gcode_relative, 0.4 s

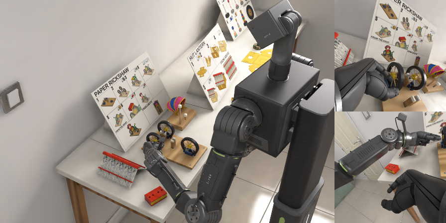R 170 170 853, -38 82 -43, 92 36 -15, 10, tips 13 24 104, 13 55 105, 5 37 62, -8 34 55, -18 33 50. L 462 119 851, 10 -90 -43, -97 -17 14, 10, tips 13 -24 105, 13 -55 105, 5 -37 58, -8 -34 53, -18 -33 47. Base. Camera -385 1063 1984, 52 -61 -60, -76 -64 0

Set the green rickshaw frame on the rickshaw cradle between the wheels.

T1 G91 G1 X0.0 Y0.3 Z-0.1 A0.0 B0.0 C0.0 S9.9
T2 G91 G1 X-0.5 Y1.1 Z0.2
T2 M100 (middle) 0.1 -0.6 2.1
T2 M100 (ring) 0.1 -0.3 1.0
T2 M100 (little) -0.5 0.7 1.5
